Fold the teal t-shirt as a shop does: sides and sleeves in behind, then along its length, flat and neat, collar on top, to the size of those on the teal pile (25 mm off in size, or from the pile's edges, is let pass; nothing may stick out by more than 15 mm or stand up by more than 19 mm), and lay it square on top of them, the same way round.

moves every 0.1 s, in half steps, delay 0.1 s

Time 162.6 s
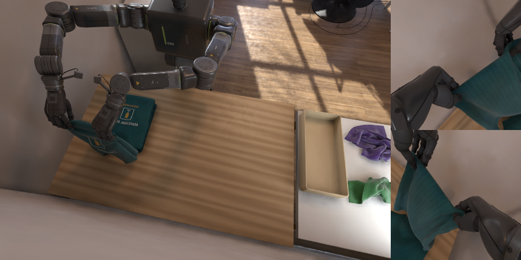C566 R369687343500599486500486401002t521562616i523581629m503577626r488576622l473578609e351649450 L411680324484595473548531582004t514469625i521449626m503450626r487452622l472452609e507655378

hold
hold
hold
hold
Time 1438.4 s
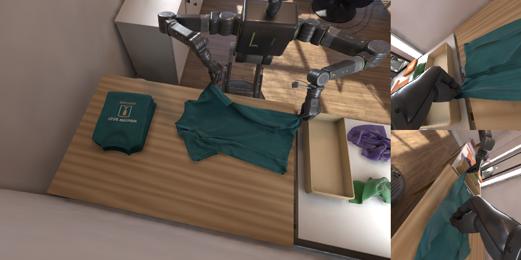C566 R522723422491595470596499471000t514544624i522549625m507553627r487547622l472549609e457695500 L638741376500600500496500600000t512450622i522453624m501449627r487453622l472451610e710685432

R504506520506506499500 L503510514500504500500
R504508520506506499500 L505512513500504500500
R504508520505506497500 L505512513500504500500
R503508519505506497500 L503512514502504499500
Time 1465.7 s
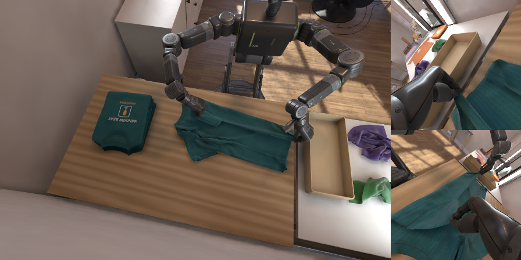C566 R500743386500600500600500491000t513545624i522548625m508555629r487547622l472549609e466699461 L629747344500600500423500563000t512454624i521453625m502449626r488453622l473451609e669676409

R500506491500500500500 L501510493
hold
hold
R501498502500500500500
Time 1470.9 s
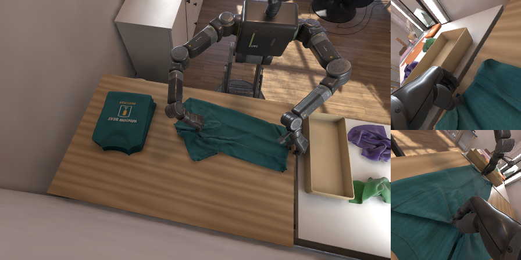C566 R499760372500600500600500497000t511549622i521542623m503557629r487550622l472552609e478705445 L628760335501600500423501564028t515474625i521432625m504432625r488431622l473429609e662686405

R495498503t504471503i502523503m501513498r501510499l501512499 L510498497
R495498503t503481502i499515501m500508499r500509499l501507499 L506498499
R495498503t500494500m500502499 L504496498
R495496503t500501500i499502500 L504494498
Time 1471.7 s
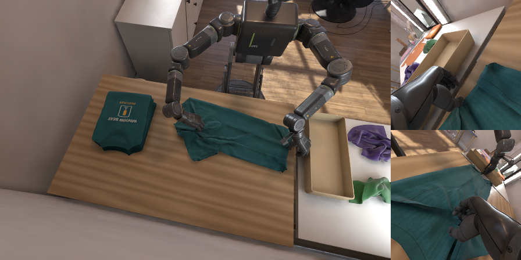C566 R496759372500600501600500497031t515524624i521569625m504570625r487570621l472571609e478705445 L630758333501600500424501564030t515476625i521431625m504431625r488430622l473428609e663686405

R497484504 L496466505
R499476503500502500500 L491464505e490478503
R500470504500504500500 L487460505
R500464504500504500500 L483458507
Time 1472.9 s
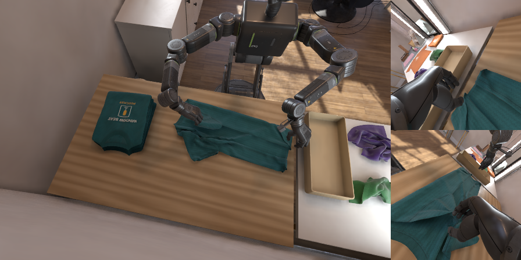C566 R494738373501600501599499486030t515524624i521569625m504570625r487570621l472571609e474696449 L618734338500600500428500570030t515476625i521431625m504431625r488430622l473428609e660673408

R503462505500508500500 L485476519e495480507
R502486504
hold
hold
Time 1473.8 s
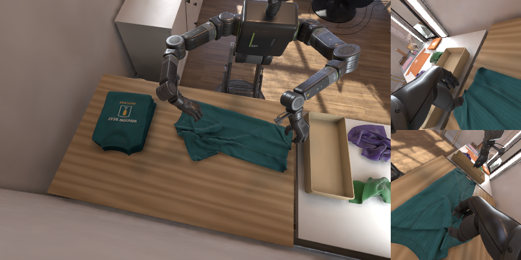C566 R494730374501600501598499480030t515524624i521569625m504570625r487570621l472571609e473693451 L614729342501600500432500573030t515476625i521431625m504431625r488430622l473428609e659669409

hold
hold
B503499501
B512497504
B524493508
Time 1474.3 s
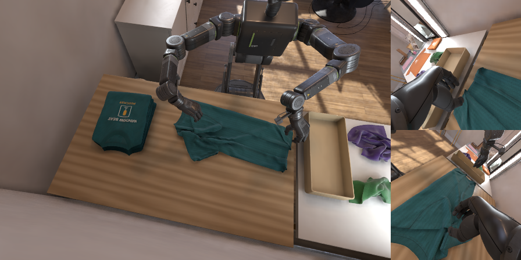C566 R494729373501600500598499480030t515524624i521569625m504570625r487570621l472571609e472693448 L615728341500600500431501573030t515476625i521431625m504431625r488430622l473428609e659669408

B536490511
B545487514
B550486516
B551486517
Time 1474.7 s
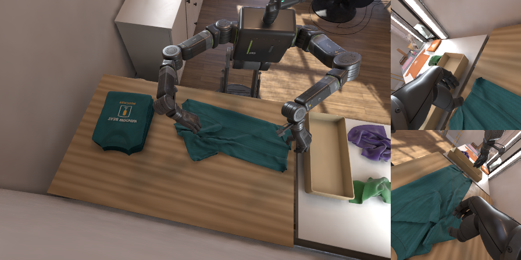C566 R492730354501600501599499484030t515524624i521569625m504570625r487570621l472571609e469693433 L614729326501600500429500570030t515476625i521431625m504431625r488430622l473428609e656669397

B548487515
B542488513
B533490511
B523493508
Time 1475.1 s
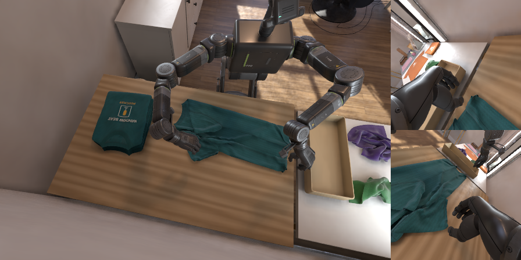C566 R491730329501600501599499488030t515524624i521569625m504570625r487570621l472571609e464693407 L614730308501600500426500567030t515476625i521431625m504431625r488430622l473428609e654669380

hold
hold
hold
hold
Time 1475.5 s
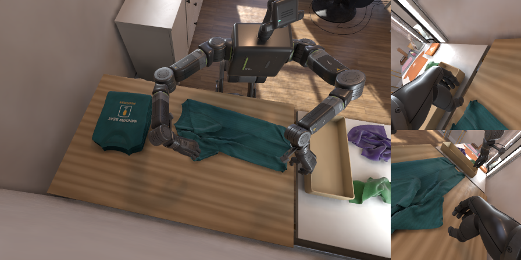C566 R491730326501600501599499489030t515524624i521569625m504570625r487570621l472571609e462693400 L614729305501600500425500566030t515476625i521431625m504431625r488430622l473428609e653668376

hold
hold
hold
hold
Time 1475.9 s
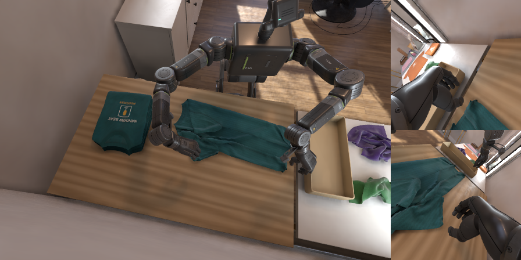C566 R491730325501600501599499489030t515524624i521569625m504570625r487570621l472571609e463693400 L614730304501600500425500566030t515476625i521431625m504431625r488430622l473428609e653669376

hold
R501504506500498500500 L504504507
R498514505500496500500 L504512512500498500500
R497518506499494498500 L506518515500496500500
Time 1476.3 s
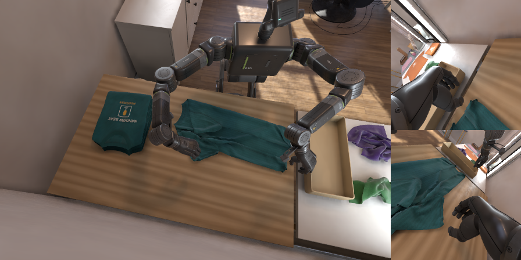C566 R491732326501600501600499491030t515524624i521569625m504570625r487570621l472571609e463694400 L614731306501600500425500566030t515476625i521431625m504431625r488430622l473428609e653669376

R496518509499494498500 L507520517500494500500
R497522511499494498500 L508522519500494500500
R497524511499492498500 L508524519500494500500
R498526510499492498500 L508526519500494500500
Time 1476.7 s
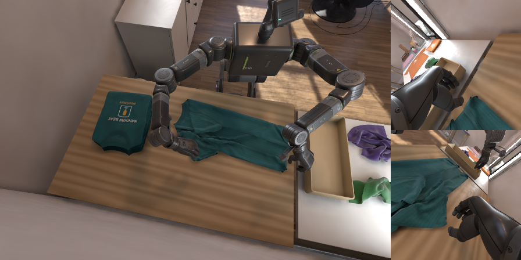C566 R490736327502600500600498495030t515524624i521569625m504570625r487570621l472571609e462696401 L615735309501600500422501563030t515476625i521431625m504431625r488430622l473428609e655670375

R498528508499492498500 L508528519501494502500
R498530508499490498500 L508530519501494502500
R498532510501490497500 L508532519498494501500
R498532510501490497500 L508532519498494501500e501508497
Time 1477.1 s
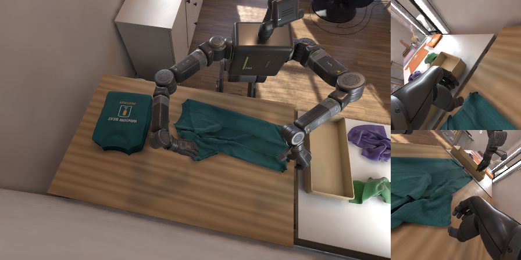C566 R489743329504600500600496502030t515524624i521569625m504570625r487570621l472571609e462699401 L616742312500600500420500559030t515476625i521431625m504431625r488430622l473428609e657673375

R500534509499490498500 L509534518500492500500
R502532508499490498500 L508532516500492500500
R502532508499488498500 L507534514500494500500
R501532506500488496500 L507534514500494500500
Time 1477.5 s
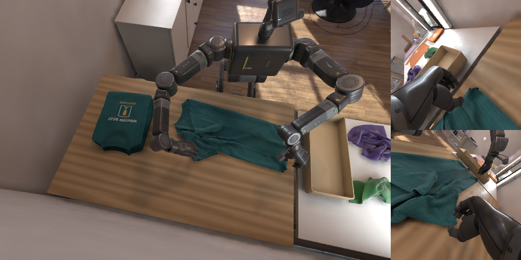C566 R488751330506600501599494509030t515524624i521569625m504570625r487570621l472571609e463703400 L618749315500600500416500555030t515476625i521431625m504431625r488430622l473428609e657675375

R503532505500488496500e513510486 L507532514500492500500
R503528505501490497500 L507530512500492500500
R502526504499492498500 L505528509500492500500
R501524502 L505526504
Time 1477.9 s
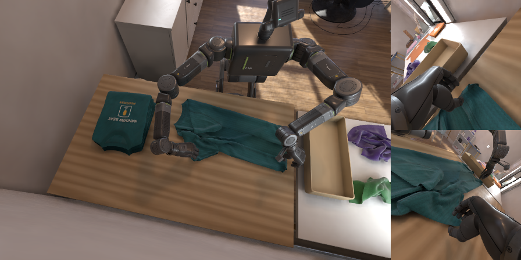C566 R489758331508600501598491517030t515524624i521569625m504570625r487570621l472571609e465705398 L619757318500600500414500550030t515476625i521431625m504431625r488430622l473428609e658679374

R501522502 L503524501
R502518504 L501520502
R504514503 L501518502
R504506503
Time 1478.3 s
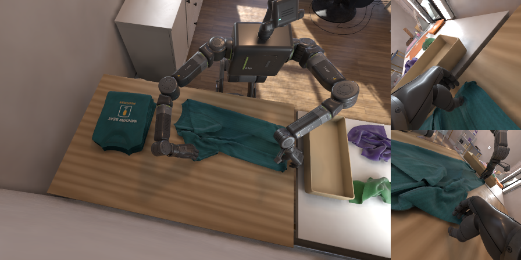C566 R488763331509600501598491519030t515524624i521569625m504570625r487570621l472571609e466708398 L619762318500600500413500549030t515476625i521431625m504431625r488430622l473428609e657683373

hold
L502498504
R501496502
hold
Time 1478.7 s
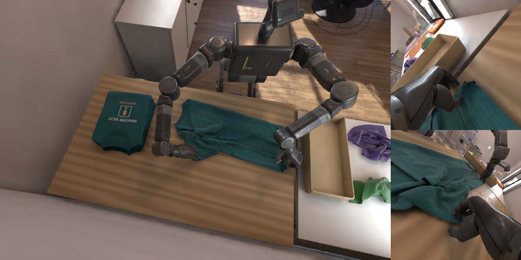C566 R489764331509600501598491519030t515524624i521569625m504570625r487570621l472571609e466708398 L619763318500600500413500549030t515476625i521431625m504431625r488430622l473428609e657683372

Rt500503500i500497500m500497500r500498500l500497500 Lt500496500i500503500m500503500r500503500l500503500
R504498503502500499500t500505500i500495500m500495500r500496500l500495500 L501498502t500494500i500505500m500505500r500505500l500505500
Ri500494500l500495500 L499498503t500494500i500505500r500505500
R506498503501500497500t499504500i500494500m500495500r500496500l500495500 L497498504t500495500i500505500m500505500r500505500l500505500
Rt499504500i500494500m500495500r500496500l500495500 L497498504t500495500i500505500m500505500r500505500l500504500
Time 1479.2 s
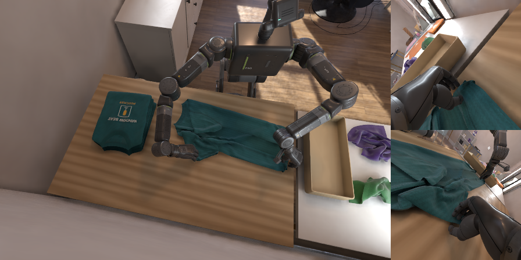C566 R489764331509600502598491519022t516528624i521565626m504566625r487567621l472567609e466708397 L619763318500600500413500549021t515471625i521435625m504435625r488435622l473432609e657684372

R506498503501500497500i500494500m500495500r500496500l501495500 L497498504t500495500i500505500m500505500r500505500l500504500
R505498502501500497500t500504500i500494500m500495500r500496500l501495500 L498498505t500495500i500505500m500505500r500505500l500504500
R505498502501500497500t500504500i500494500m500495500r500496500l500495500 L498498505t500495500i500506500m500505500r500505500l500504500
R506498503t500504500i500494500m500495500r500496500l500495500 L497498504t500494500i500506500m500505500r500506500l500504500e493496499
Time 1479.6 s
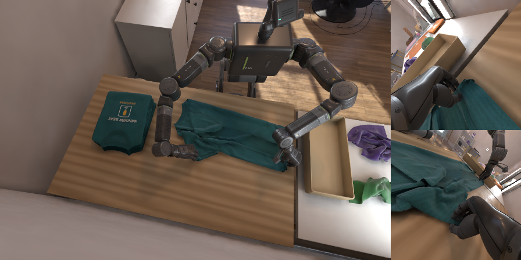C566 R490764331511599502598488518012t515532624i521558626m504560625r487562621l473561609e466709397 L618763319500600500413500549010t515466625i521441626m504440625r488441622l473437609e656684372

R506498503499500498500t500504500i500494499m500495500r500496500l500495500 L497498504t500494500i500506500m500505500r500506500l500504500e493496499
R505498504500500496500t500504500i500493499m500495500r500496500l500495500 L497498504t500493499i500507499m500505500r500506500l500504500e496496500
R505496504t500505500i500494499m500495500r500496500l500495500 Lt500491499i500508498m500506500r500506500l500504500
R505496502500500500500t500505500m500495500r500495500l500495500 L497498504t500493499m500506500r500505499l500504500
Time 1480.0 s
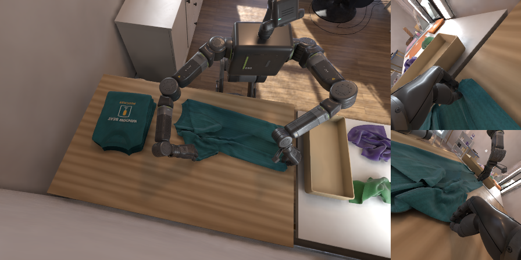C566 R491764331514599502597486518001t515537624i521551625m504554625r487557621l472555609e466709397 L617763319500600500413500549002t515462626i521446627m504446626r488448622l473442609e655683372

R507498501t500506500m500494500r500495500l500496500 Lt500496499i500504499m500506500l500504500
R506498503t501509497i499494498m500497499r500493500 L498500505t502481493i499511496m501504497l500506500
Rt502525490i498488494m500493496r500494500 Lt504467486i498519492m501507495
R504498503t505537482i497481491m501490494 Lt505457478i497524489m501509494
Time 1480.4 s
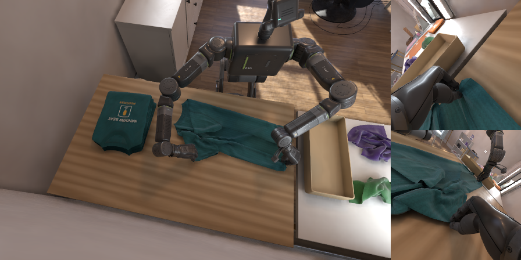C566 R491764332514599502597486518000t515536626i522548625m504549626r487551622l472549609e466709397 L617763320500600500413500549000t515462626i522447626m504451626r488453621l473448609e655683372

Rt506540479i497479489m501490494
Rt506537480
hold
hold
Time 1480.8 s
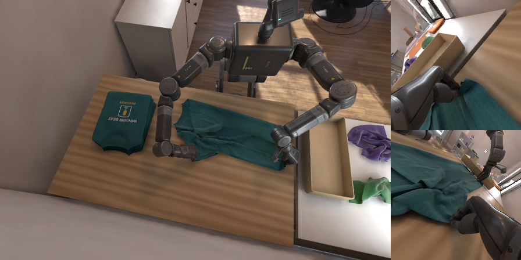C566 R492764332514599503597486518000t514543624i521550625m502548625r487547621l472549609e466709397 L616763320500600500413500549000t514459625i521447626m504451625r488453621l473451609e655683372

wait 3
R501490502 L502492499
R502484504499502503500 L502486499
R502476504 L502480499
R503472505500504504500 L500476500
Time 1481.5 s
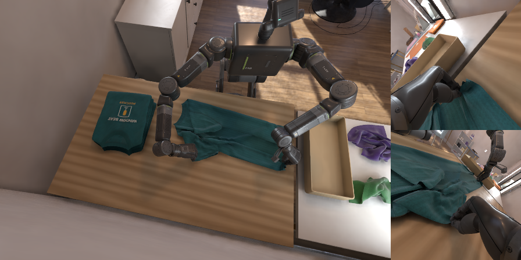C566 R492762332513599502598487518000t514543624i521550625m502548625r487547621l472549609e466709398 L616761319500600500413500549000t514459625i521447626m504452625r488453621l473451609e655682372

R505470504498504505500 L499474498
R504472503 L501474497
R502476504499502503500 L502478499
R502480504499502503500 L502482499
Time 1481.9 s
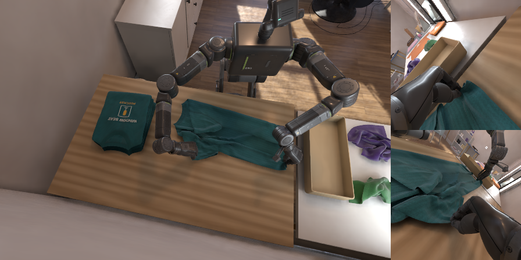C566 R492757332510599501598490516000t514543624i521550625m502548625r487547621l472549609e463706400 L616756319500600500413500549000t514459625i521447626m504452625r488453621l473451609e655680373

hold
R503494501
hold
hold
hold
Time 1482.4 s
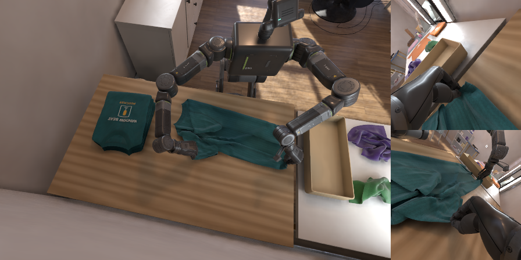C566 R492755332509600501598491515000t514543624i521550626m502548625r487547621l472549609e463705400 L616755318500600500413500549000t514459625i521447626m504452625r488453621l473451609e655679373

hold
R502488504501502502500 L503492501
R501480506499506503500 L504486498
R499472507499508503500e489482510 L503480494500502500500
R498468508499508503500 L503480494
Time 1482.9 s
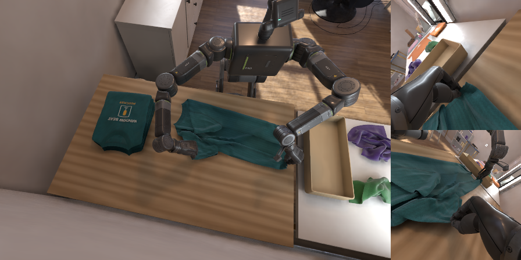C566 R492753332508600501599492513000t514543624i521550626m502548625r487547621l472549609e462705401 L616754318500600500413500549000t514459625i521447626m504452625r488453621l473451609e655678373

R499464507499508503500 L504478491498502501500
R498464510500508504500 L503478489
R498460510500510504500 L501478486500502500500
R497460511500510504500 L501480486500504500500
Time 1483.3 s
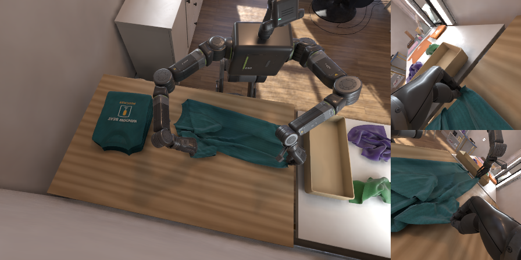C566 R491745334505600500600495506000t514544624i521550626m502548625r487547621l472549609e459700405 L617749315500600500414500550000t514459625i521447626m504452625r488453621l473451609e655677374

R496458509499510503500 L503480485
R495458512499512503500 L503480485500502500500
R495462512502512504500 L501482484500504500500
R495464512502510504500 L501484484
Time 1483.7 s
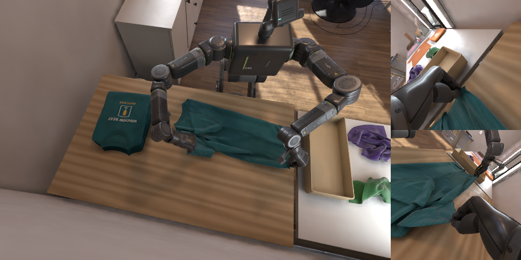C566 R489738336503600499600497499000t514544624i521550625m502548625r487547621l472549609e457698408 L617746312500600500415500552000t514459625i521447626m504452625r488453621l473451609e655676374

R497466511499510503500 L500486482498502501500
R496468509499508503500 L499490485498504501500e487496498
R496472509501508502500e496486505 L500492487
R497478506501506502500t507529483e497486504 L501492488500502500500
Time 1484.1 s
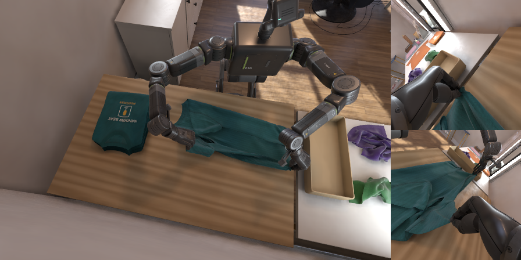C566 R488731337501600500600499492000t513547622i521548625m502549625r487547621l472549609e455696411 L616743308500600500416500554000t514459625i521447626m504452625r488453621l473451609e653675373

R498486505 L502492495
L502496499
hold
hold
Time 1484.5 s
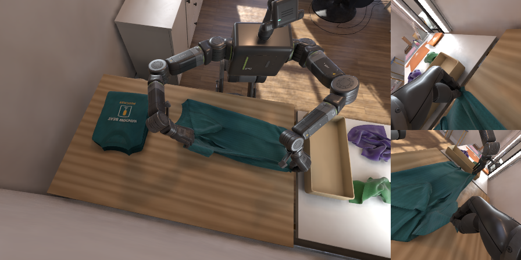C566 R487729338500600500599500489000t513547622i521548625m502549625r487547621l472549609e454694412 L616742306500600500417500555000t514459625i521447626m504452625r488453621l473451609e652675373

hold
hold
hold
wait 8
R504488503498502501500 L503494505
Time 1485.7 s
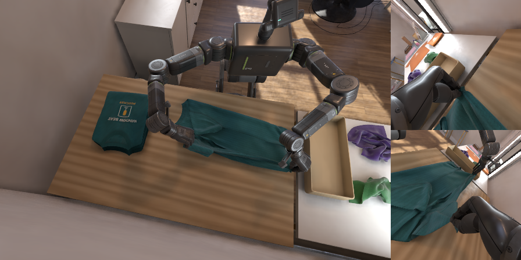C566 R487729338500600500599500489000t513547622i521548625m502549625r487547621l472549609e454694412 L616742306500600500417500555000t514459625i521447626m504452625r488453621l473451609e652675373

R503478505496504500500 L503492510
R502472508494504501500 L504490512
R502468508492504502500 L505488513
R503466510492504502500 L503486514
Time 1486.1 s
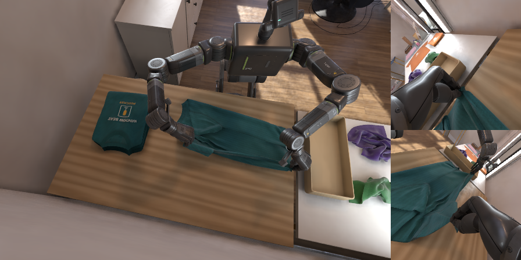C566 R487724339499600496599500487000t513547622i521548625m502549625r487547621l472549609e453693414 L616741308500600500417500555000t514459625i521447626m504452625r488453621l473451609e653674374

R504464512492504502500 L504486516
R505462513491504500500 L504486516
R506462515491504500500 L504486516
R504462516492504502500 L504486516
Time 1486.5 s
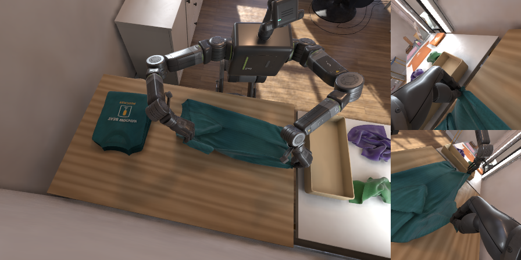C566 R488716341498599490599500484000t513547622i521548625m502549625r487547621l472549609e451691418 L617738311500600499417500555000t514459625i521447626m504452625r488453621l473451609e655672375

R504464516494504501500 L504486516
R507468517494504501500 L503486514
R505472518494502501500 L503488514
R504474516494502501500 L502490512
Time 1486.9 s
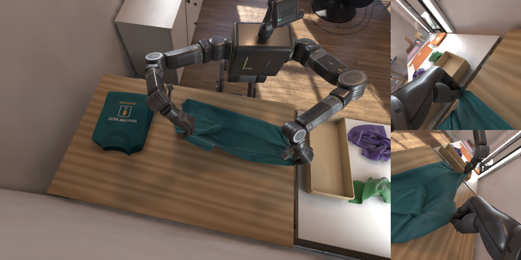C566 R488711344497599486598500481000t513548622i521548625m502549625r487547621l472549609e450690421 L617736313500600499416500555000t514459625i521447626m504452625r488453621l473451609e657671376

R505478513 L503490510
R505488509498500501500
R503494505498500501500
hold
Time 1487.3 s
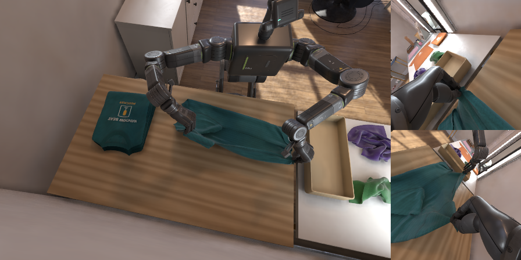C566 R489707346496599483598500481000t513548622i521548625m502549625r487547621l472549609e449690423 L617735315500600500416500555000t514459625i521447626m504452625r488453621l473451609e658670377

hold
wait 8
R504494503 L504498503
R506490503498502501500 L504496503
R507484505
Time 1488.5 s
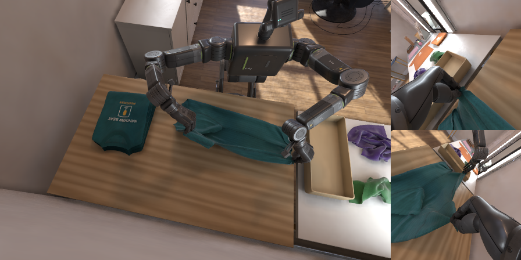C566 R489707346496598483598500480000t513548622i521548625m502549625r487547621l472549609e449690423 L617735315500600500417500555000t514459625i521447626m504452625r488453621l473451609e658670377

R508482507497502499500 L504496503
R509482509497502499500e498490505 L505494504
R509482509496502502500 L505494504
R510482506496502502500
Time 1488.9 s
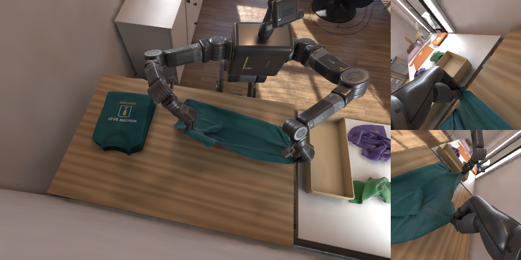C566 R490704347496598481598500479000t513548622i521548625m502549625r487547621l472549609e449689424 L618734315500600500417500555000t514459625i521447626m504452625r488453621l473451609e658669377

R509482504 L504498503
R509484504498502501500 L504496503
R507486505 L504494503
hold
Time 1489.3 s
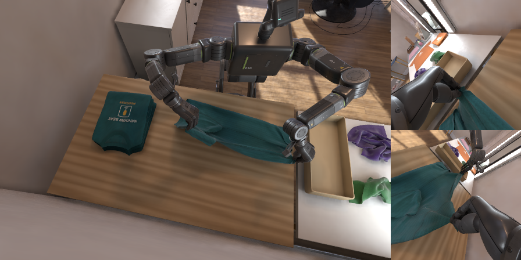C566 R492701347495598480597500477000t513548622i521548625m502549625r487547621l472549609e449688424 L618734315500600500417500555000t514459625i521447626m504452625r488453621l473451609e659669377

hold
hold
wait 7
R500502496 L501504497
R498508488502500499500 L498508492
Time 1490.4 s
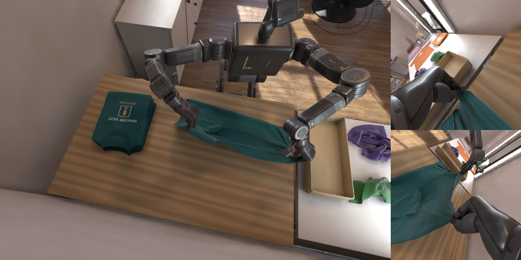C566 R492700347495598480597500477000t513548622i521548625m502549625r487547621l472549609e449687424 L618734315500600500416500555000t514459625i521447626m504452625r488453621l473451609e659669377

R495514482504498498500 L498514488
R493516479504498498500 L497516486
R495518478504498500500 L497518486
R495520478504498500500 L494518485
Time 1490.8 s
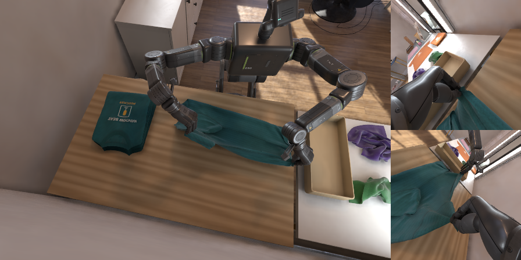C566 R490704343496598482598500478000t513548622i521548625m502549625r487547621l472549609e450688421 L617737312500600500417500555000t514459625i521447626m504452625r488453621l473451609e657671376

R493524479504498500500 L496522484e479512491
R493526479504496500500 L496524484
R493528479506496499500 L496522484
R496528480506498499500 L495524487
